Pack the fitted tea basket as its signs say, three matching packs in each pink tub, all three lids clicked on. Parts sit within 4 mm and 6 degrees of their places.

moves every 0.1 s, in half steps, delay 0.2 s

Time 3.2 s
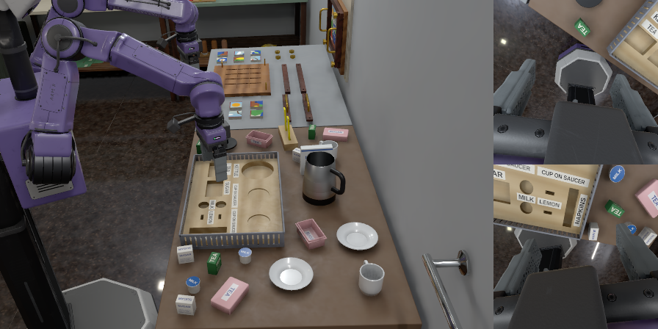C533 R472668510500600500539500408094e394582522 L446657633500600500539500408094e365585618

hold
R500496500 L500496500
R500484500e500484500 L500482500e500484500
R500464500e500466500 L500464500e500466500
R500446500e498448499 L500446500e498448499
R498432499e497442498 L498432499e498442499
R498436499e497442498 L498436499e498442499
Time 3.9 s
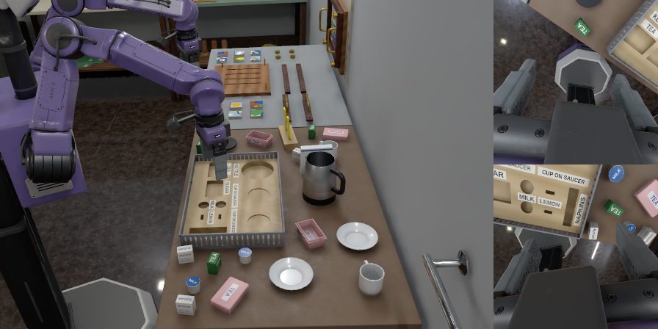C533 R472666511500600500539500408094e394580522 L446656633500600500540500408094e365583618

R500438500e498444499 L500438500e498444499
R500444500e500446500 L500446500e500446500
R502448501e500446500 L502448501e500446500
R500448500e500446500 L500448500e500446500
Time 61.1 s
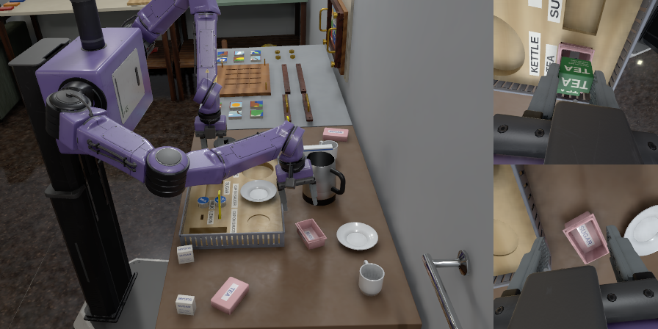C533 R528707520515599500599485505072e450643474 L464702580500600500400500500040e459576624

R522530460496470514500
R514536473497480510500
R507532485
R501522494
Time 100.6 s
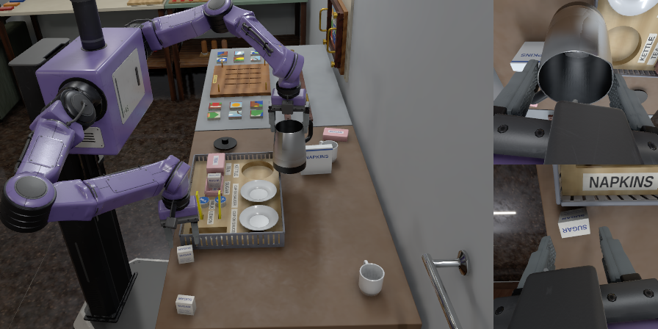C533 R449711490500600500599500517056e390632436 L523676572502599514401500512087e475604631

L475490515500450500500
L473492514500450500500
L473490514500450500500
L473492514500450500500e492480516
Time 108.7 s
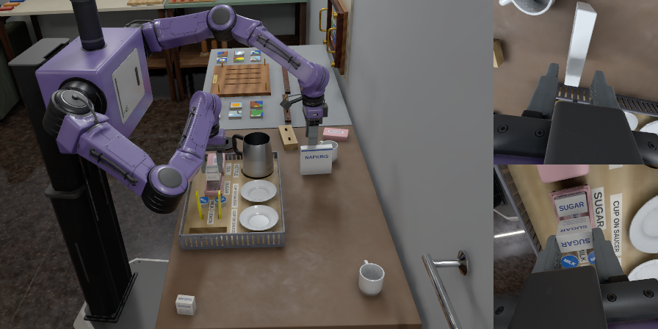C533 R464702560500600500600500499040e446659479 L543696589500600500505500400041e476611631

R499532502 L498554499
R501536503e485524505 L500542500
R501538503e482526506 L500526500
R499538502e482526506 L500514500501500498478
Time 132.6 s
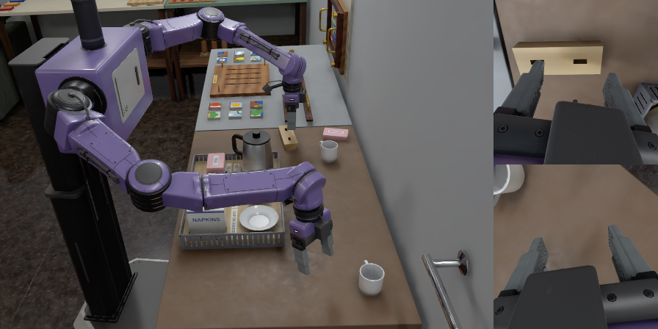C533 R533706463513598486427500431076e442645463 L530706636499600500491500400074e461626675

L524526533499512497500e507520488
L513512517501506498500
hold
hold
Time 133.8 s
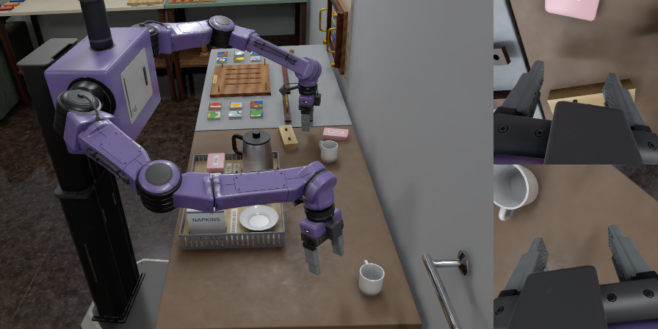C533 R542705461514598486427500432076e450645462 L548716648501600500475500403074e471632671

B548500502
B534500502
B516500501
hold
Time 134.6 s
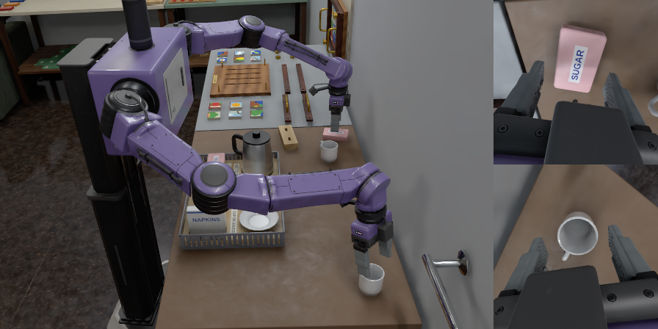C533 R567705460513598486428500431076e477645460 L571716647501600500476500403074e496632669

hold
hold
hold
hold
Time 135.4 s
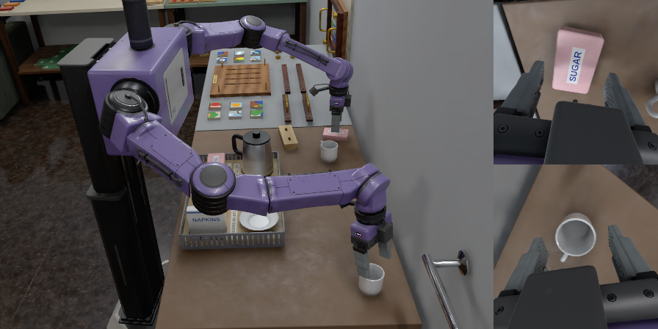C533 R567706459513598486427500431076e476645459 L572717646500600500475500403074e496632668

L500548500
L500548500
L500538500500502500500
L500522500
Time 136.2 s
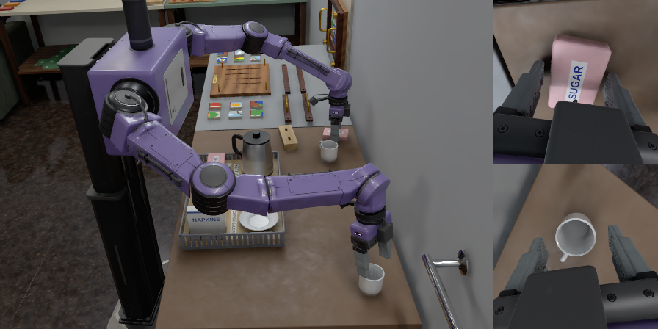C533 R567706459513598486427500431076e476645459 L572726646500600500475500403074e498636665

hold
hold
hold
hold
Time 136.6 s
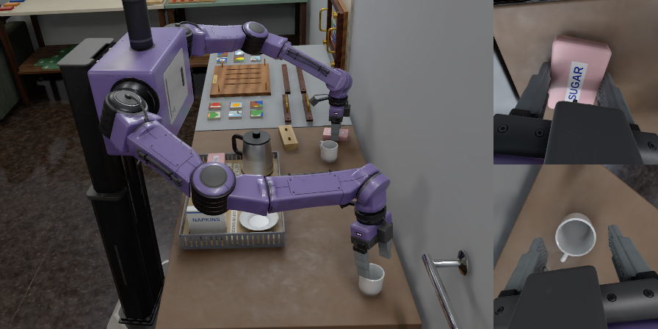C533 R567706459513598486427500431076e476645459 L572726646500600500475500403057e498636665

hold
L500488500
L500474500
L495448497
L490430494500502500500e488470528
L478414482499508502500e475462538
L465408472499512502500
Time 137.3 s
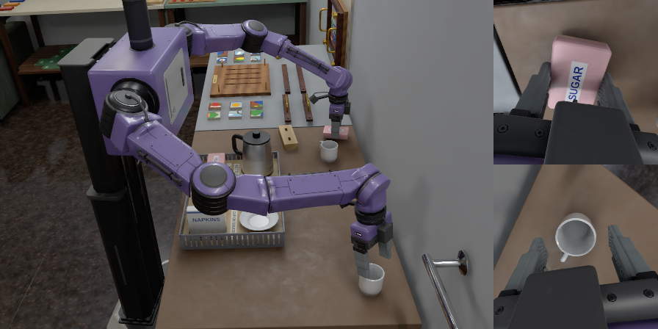C533 R567706459513598486427500431076e476645459 L572723646500600500475500403057e497634666

L448408459499518502500
L435410449500522500500
L421418438501528503500
L411422430501532503500
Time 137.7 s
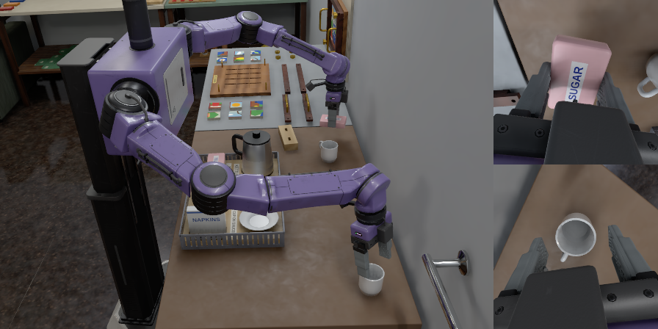C533 R567706459513598486427500431076e476645459 L567709642501600500469500405057e493628673

L401432424501534503500e468476530
L397438419501536503500e470482526
L394444417499538502500e477488519
L392448416499538502500
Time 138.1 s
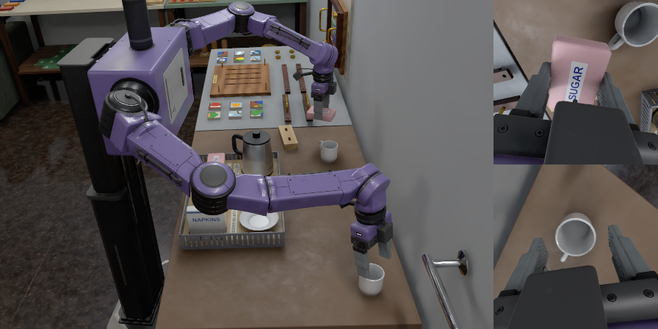C533 R567706459513598486427500431076e476645459 L554696632501600500454500411057e487621679

L390454415499538502500
L388458414501538503500
L389462412501538503500
L389464412501540503500e518482483
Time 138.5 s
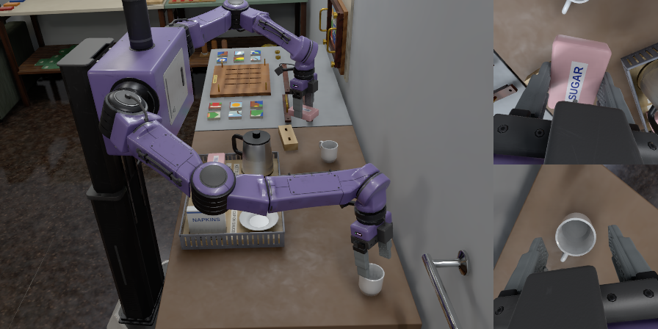C533 R567706459513598486427500431076e476645459 L537687618501600500437501423057e483619682

L388468411499540502500e523484477
L388472411499540502500e532484466
L385476412499540502500e539478458
L386478410501540503500e550474444
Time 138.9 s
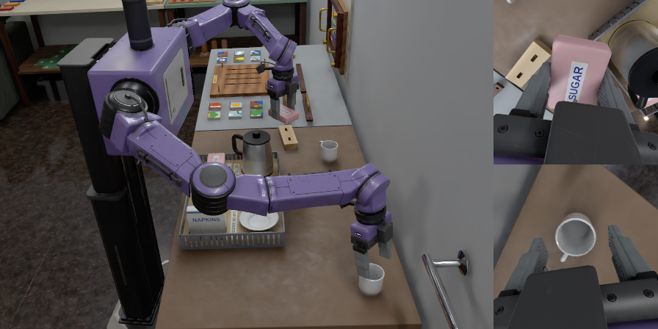C533 R567706459513598486427500431076e476645459 L519681604500600501421501438057e485616680

L384484409501540503500e557476432
L386492410499540502500
L389500412499538502500
L395508418499536502500
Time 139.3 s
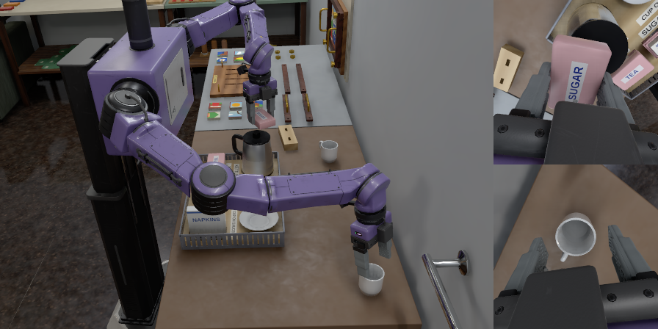C533 R567706459513598486427500431076e476645459 L501677590500600501410501457057e493612672

L401518424499534502500e555494393
L410526429499532502500e549504392
L417538436499528502500e543518393
L426548441499526502500e537526396
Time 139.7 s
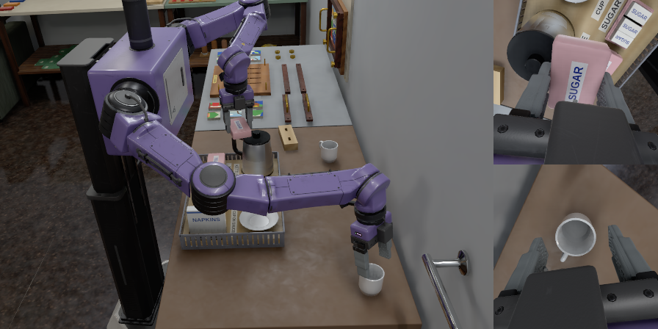C533 R567706459513598486427500431076e476645459 L484678577500600501403501476057e502608657

L435560449499522502500e530538404
L444570457499520502500e522546413
L453582465499516502500e517556426
L465590472500512500500e510568436
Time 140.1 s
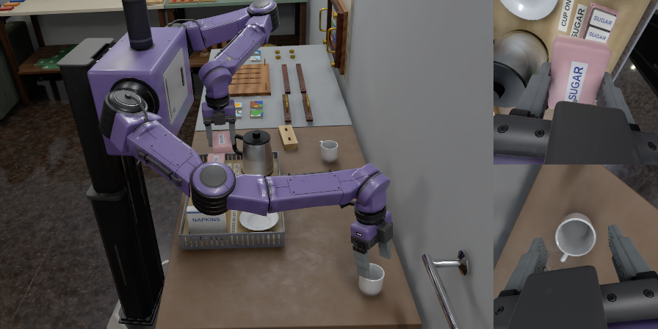C533 R567706459513598486427500431076e476645459 L471685567500600501400500492057e509612639

L475592480498508499500
L484588488
L491570495
L497550498
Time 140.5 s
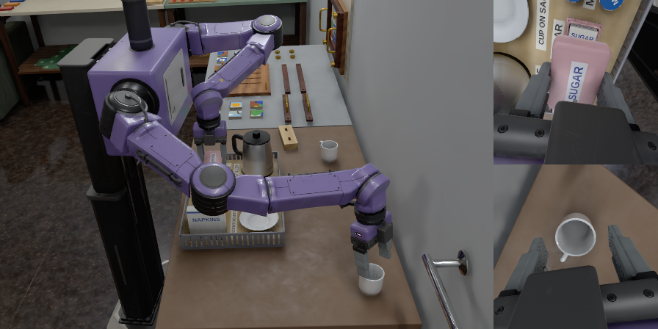C533 R567706459513598486427500431076e476645459 L465697562500600502400500499057e511621628

L500526500
hold
hold
hold
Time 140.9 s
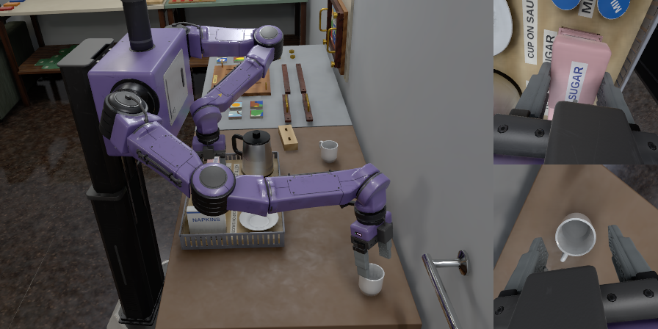C533 R567706459513598486427500431076e476645459 L464708561500600501400500500057e511628625

R497510505 L500506500502502501500e500514504
R497522510 L502512501e500514504
R496542511 L503520499
R497556510 L502526501
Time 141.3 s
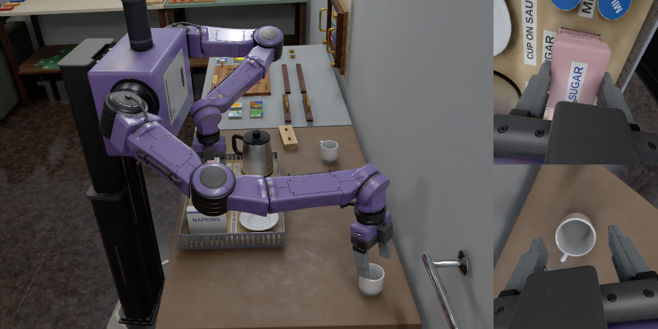C533 R567706459513598486427500431076e476645459 L464709561500600501400500501057e511628625

R497554505 L500526500
R499544502 L500524500
R498526499 L500522500
R500514500500498500475 L500520500
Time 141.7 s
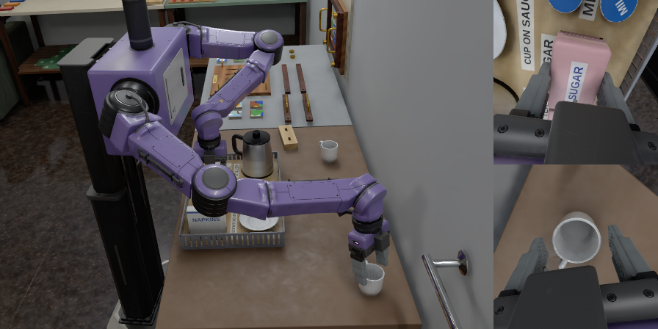C533 R566715461513598486427500431076e476647461 L464713561500600501400500501057e510631625

L500518500
L500522500500500500500
hold
hold
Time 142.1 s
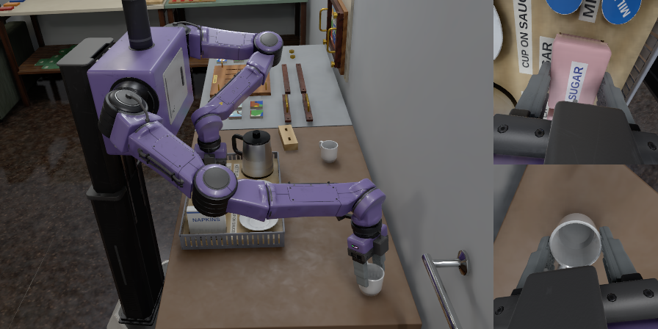C533 R566717461513598486428500431057e477648462 L464715561500600501400500501057e510632625

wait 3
L500510500e500514504
L500502500
L500492500
L500484500
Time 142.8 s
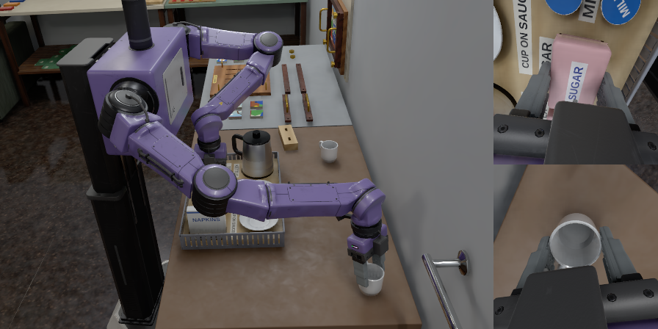C533 R566717461513598486428500431057e477648462 L464715561500600501400500501057e510632625

L500484500
L500488500
hold
hold
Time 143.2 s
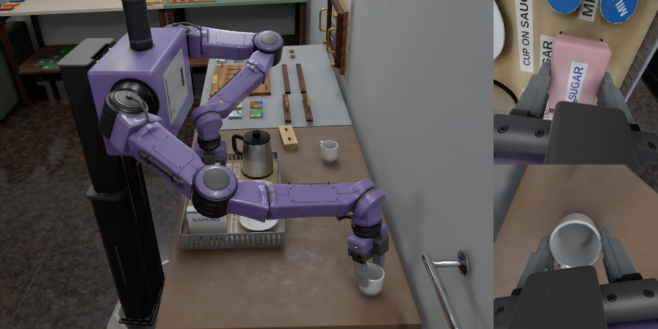C533 R566717461513598486428500431057e477649461 L464713561500600501400500501057e510632625

hold
R500490500 L500504500
R499476502 L500508500
R495454509501494498500e491490480 L500512500
R486442520500486500500e482488473 L500512500
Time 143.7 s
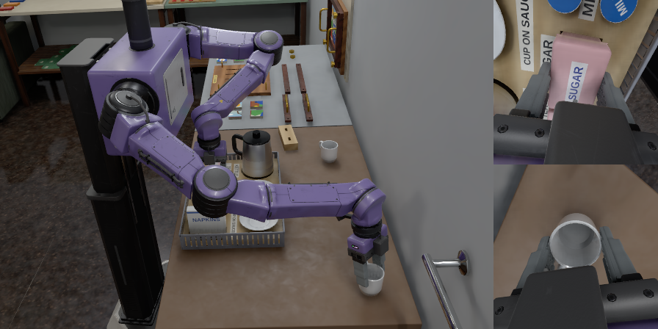C533 R566717461513598486428499431057e477648461 L464713561500600501400500501057e510631625

R473446537500474500500e474492466
R462458552500464500500e467494461 L500504500500500500511
R455474564502456501500e463500464
R451482566502450501500e464502467 L499498502
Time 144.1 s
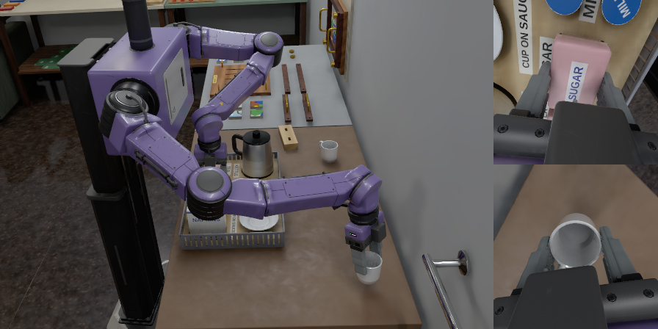C533 R564708464515598487434500425057e474647457 L464715561500600501400500501057e510632625

R449484569502448501500e468502471 L499488502
R449486569500448500500e471502475 L499472502
R448486571500450500500 L502444501
R449486572500450500500 L506420501e505446515
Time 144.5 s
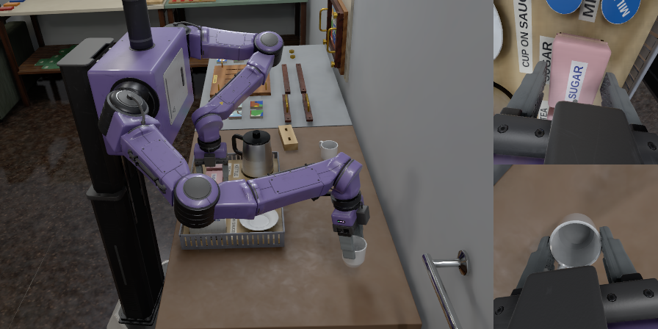C533 R556705475518598492457500410057e468647452 L464714561500600501400500501068e510632625

R448486571501450503500e486504489 L516398508e500434531
R449486569501448503500e484500488 L527392514500502500500e497430547
R448484571501448503500e487498490 L540396522e495430562
R449486572500448500500 L552408527e486440569
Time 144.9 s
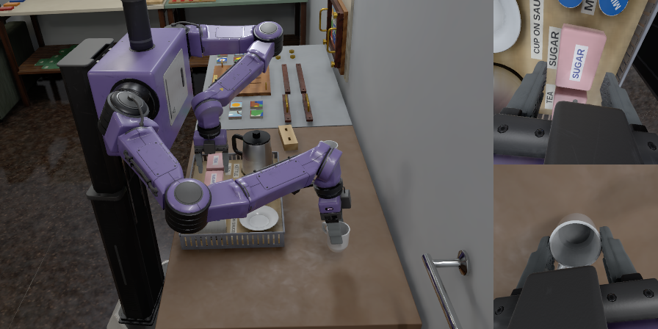C533 R548703486519598497484500401057e464647448 L466701562500600501400500501068e511625627

R448486571500450500500 L566422533500502500500e482456585
R448486571500450500500 L579434539500504500508e476470593
R449484569502450501500 L598446547e470484601
R449486569500450500500 L611456556500506500500e463494604
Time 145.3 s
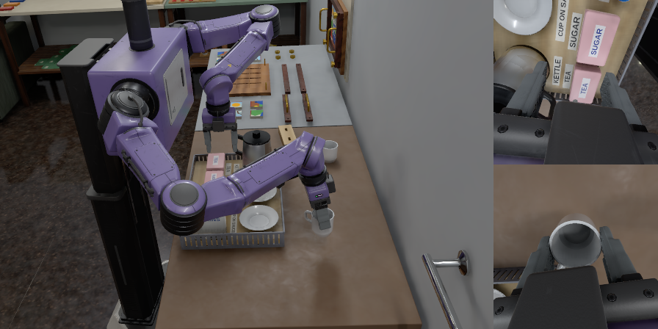C533 R540701497519598502510500400057e462647447 L473687565500600501400500502068e509615638

R449486569500450500500 L624468561e460506597
R448486571500450500500 L629478564500506500500e460516586
R448484571502450501500 L633492566501506498500
R446484570502450501500 L633500566501506498500
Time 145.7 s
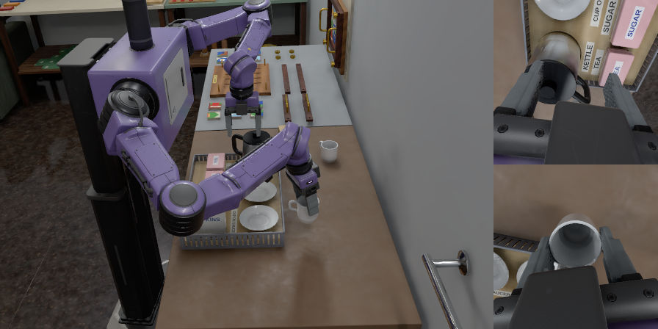C533 R531698509518598507541500409057e461647446 L492679575500600500400500505076e504613655

R447484568500450500500 L633508566501506498500
R447486568500450500500e517508515 L633514566e481526535
R447486568500450500500e519510519 L633520566501506498500e487530522
R447486568499448502500e522512522 L634526564501506498500e492532514
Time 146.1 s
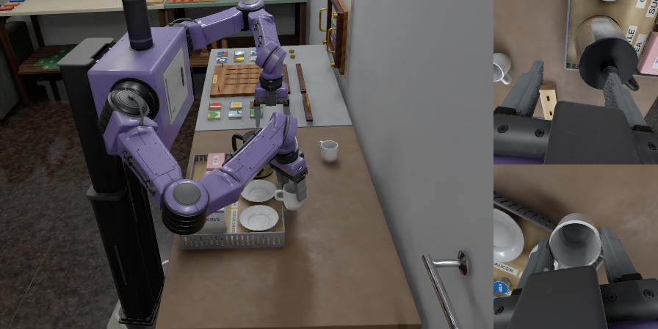C533 R522696521515598513565500424057e462647448 L514679585500600500400500509076e498616666

R447486568499448502500e523510523 L632532563501506498500e500528504
R447484568500450500500 L628540563500506500500e505530496
R447486568500450500500 L623550560e510530487
R447486568502450501500e522508518 L614560555501504498500e513536482
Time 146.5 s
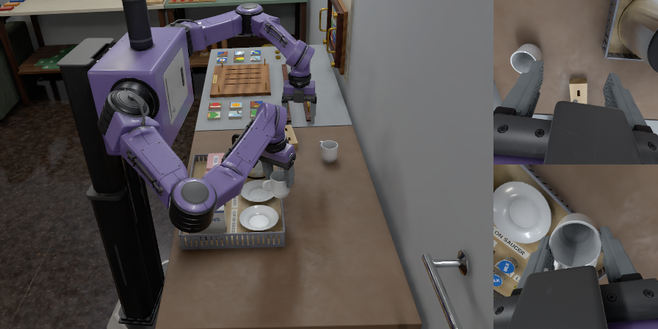C533 R515694531511598515582500443057e466649451 L533682594499600500401499512076e496621669

R448488567500450500500e530508535 L596570546499504497500
R450494563500454500500 L578576538
R455514555500460500500 L556582527
R463538546502468501500 L539580517501502498500
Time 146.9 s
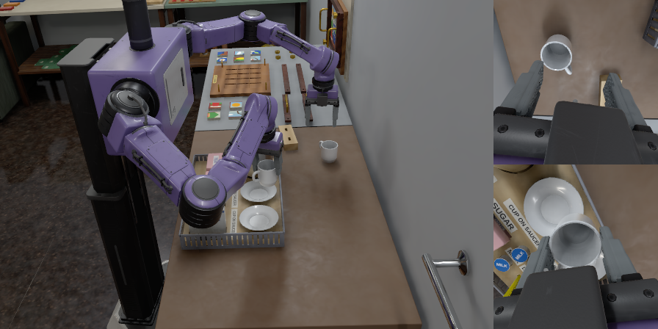C533 R505691543506598518596500471057e470650455 L553692605499600500401499515076e498626667

R475562529502478501500e490544520 L521568508
R486576515e480548514 L512550500
R494568506500494500500e479542511 L504530498
R497550501
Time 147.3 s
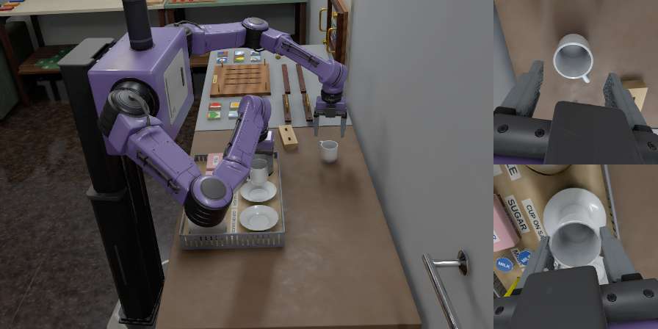C533 R500698550502598519599500489057e473654461 L560704608499600500401499516076e500631664

R500528500 L498504499
hold
hold
hold
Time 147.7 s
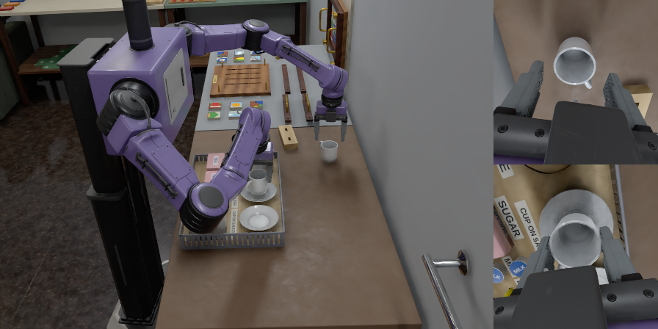C533 R499706551502598519600500491057e470660462 L560707608499600500401499516076e500633663

hold
R497504501 L502510501500498500500
R497510501 L502524501500496500500
R497514501 L502544501
R500516500 L502554501e497528493
L500550500
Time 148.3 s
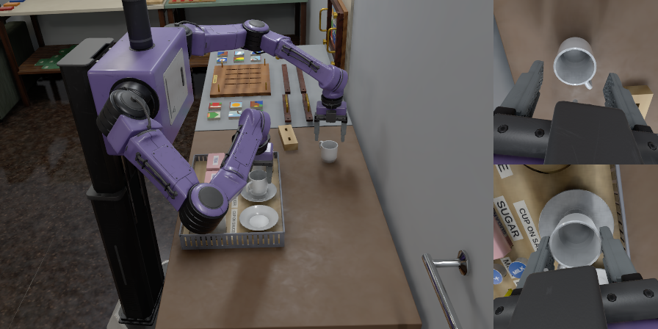C533 R499707551502598519600500491057e469660462 L560708608500600500401500515076e500633663

L499540502
L500524500
L500514500
hold
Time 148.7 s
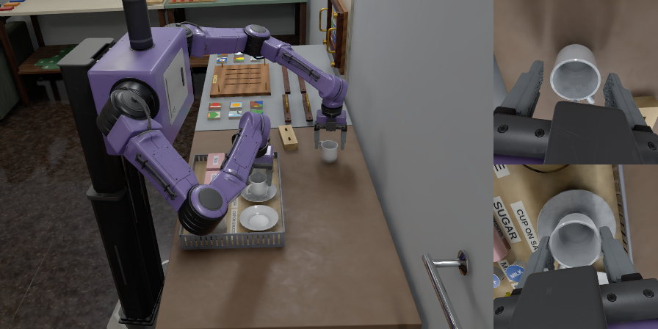C533 R499709551502598519600500491057e469661462 L560716608499600500401499514076e500637661

hold
hold
L500500500500500500475
hold
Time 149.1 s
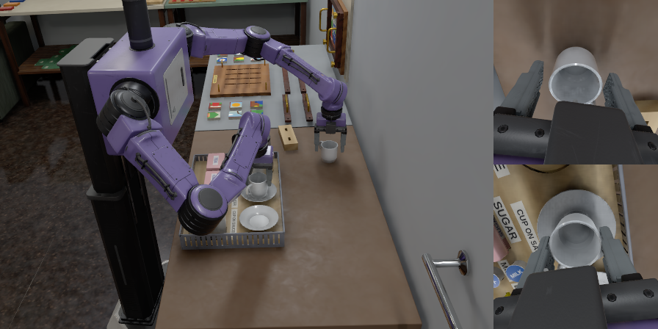C533 R499709551502598519600500491057e469661462 L560718608500600500401500514076e500638661

hold
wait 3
R500500500500500500511 L500488500
R500498500 L497474498500498500500
R500488500 L489454487500492500500
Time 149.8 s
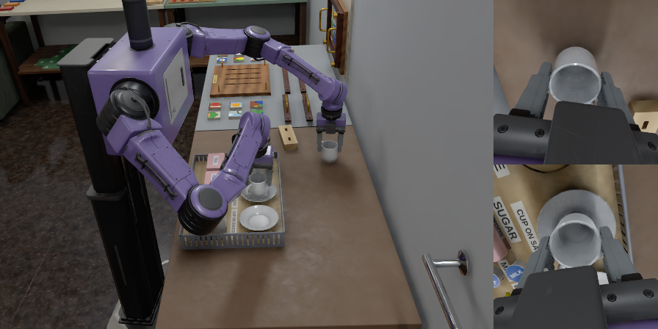C533 R499709551502598519600500491057e469661462 L560718608500600500401500514057e500638660

R500474500 L478440470500482500500
R499452495e512480496 L464438448500470500500
R499438486498500499500e512470488 L451446431500460500500
R499428460497500501500e501458468 L444458419500454500500e511480486
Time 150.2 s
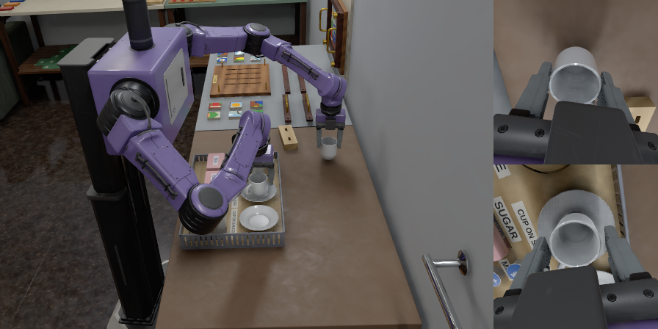C533 R499707551502598519600500491068e469660462 L559712606500600500401500510057e500635662

R498428429495500501526e484448449 L440466414500452500500e513482478
R498434396493500500500e462442428 L441470413500450500500e518482471
R497440374490500501500e442440418 L439472412500450500500e519480465
R497448362490500501500e427438416 L440472414499450502500
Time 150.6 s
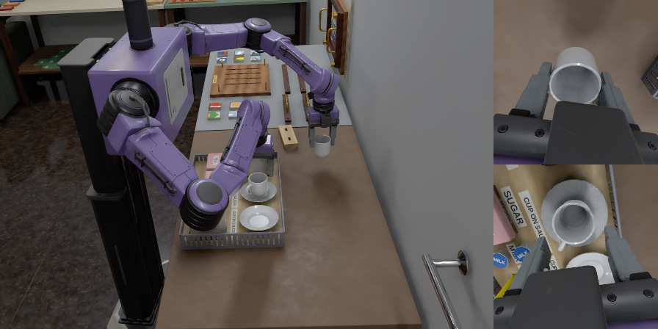C533 R499698548502598518600500491068e470654458 L552705596500600500401500490057e502631660

R498454356489500503500e414438418 L440472414499450502500
R496458355489500503500e406442427 L440472414499450502500
R497462354489500503500 L440474414500450500500
R497462351489500503500 L440474414500450500500
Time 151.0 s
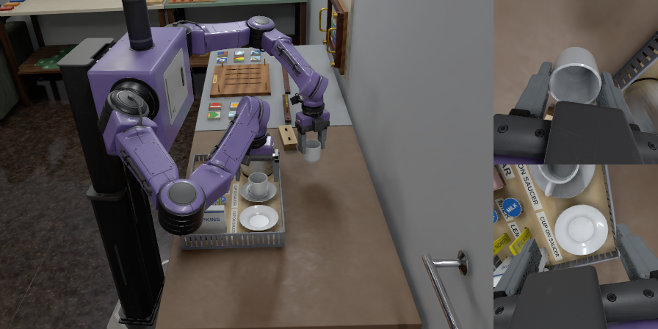C533 R499687525502599513600500490094e459645444 L541700580500600500409500459057e505628654

R497464351489500503500 L440472414500450500500
R497464351488500500500 L440472414500450500500e516468435
R497466358488500500500 L440472414499450502500e514472431
R498470372490500501500 L441474415499450502500e510472429
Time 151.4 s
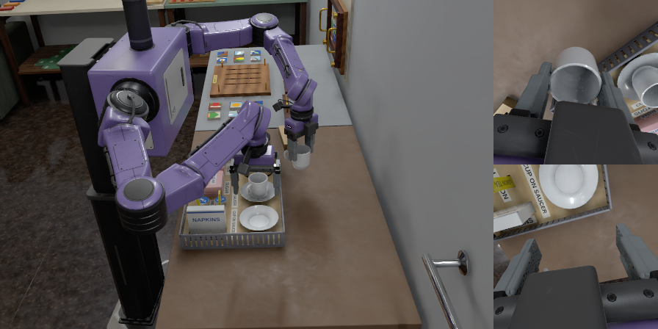C533 R498681501501600508600500490094e443635434 L531696566500600500424500435057e508622645

R498474391492500502500 L441474415499450502500e507468427
R497480419 L442472414500450500500e504468420
R497486447495500501500 L440472414500450500500e499468420
R499492471 L440472414498452499500e495468415
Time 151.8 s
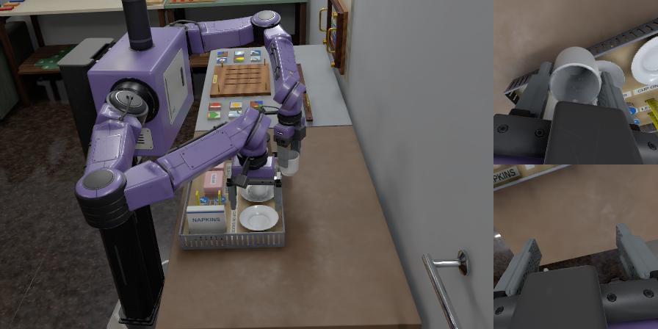C533 R498676479500600502600500490094e428627431 L522692552500600500445500416057e510617633

L441474415498452499500e490464417
L441478415498452499500e486470415
L443486417500452500500e482476414
L445504425499456502500e482490421
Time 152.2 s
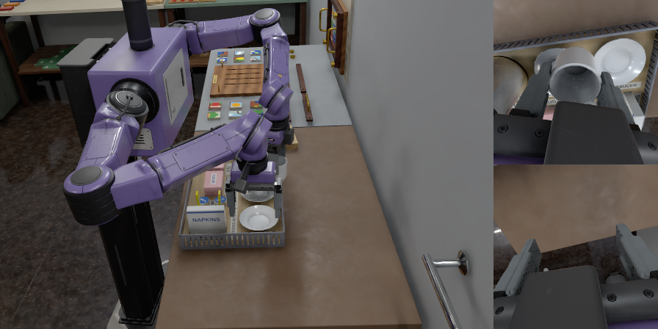C533 R497674472500600500600500491094e425625431 L512687538500600500470500405057e510612620

L453524434499460502500e482502429
L462554447498468499500e486524438
L471580459498474499500
L480592471498484499500
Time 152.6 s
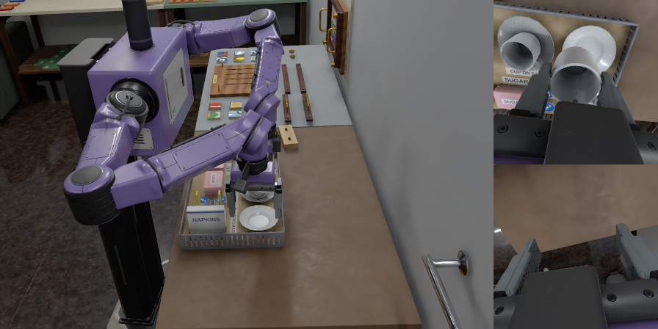C533 R497674472500600500600500490094e425625431 L503687525500600500496500400057e507609606

L489590484
L495570492500496500500e497542482
L498550499
L499528502
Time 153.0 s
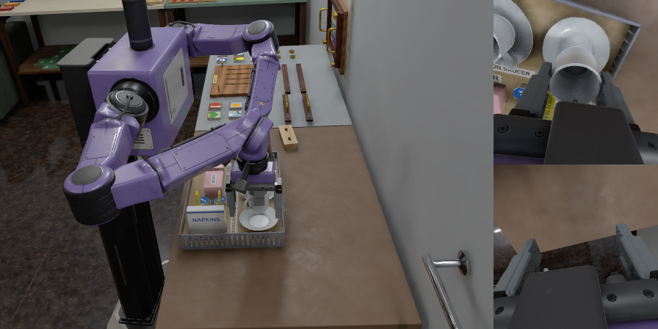C533 R497674472500600500600500490094e425625431 L499698520500600500507500400057e505615598

hold
L500502500
hold
hold
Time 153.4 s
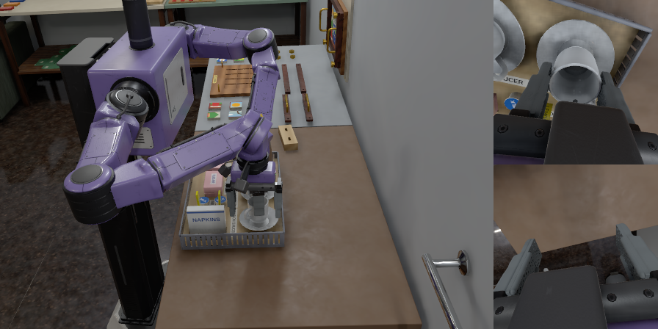C533 R497674472500600500600500490094e425624431 L499707519500600500508500400057e505620596

hold
L501504503
L501510503
L501516503
L502516501
hold
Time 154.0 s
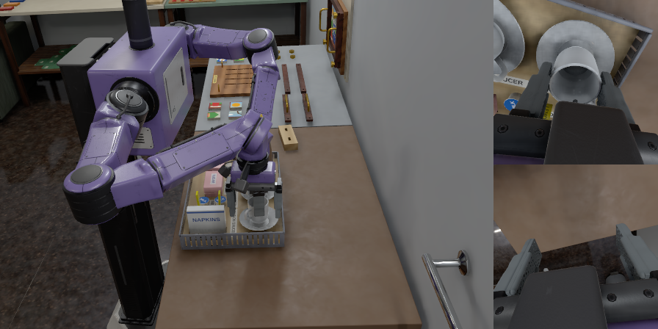C533 R497674472500600500600500490094e425624431 L499707519500600500508500400057e505620596

L500506500
hold
hold
hold
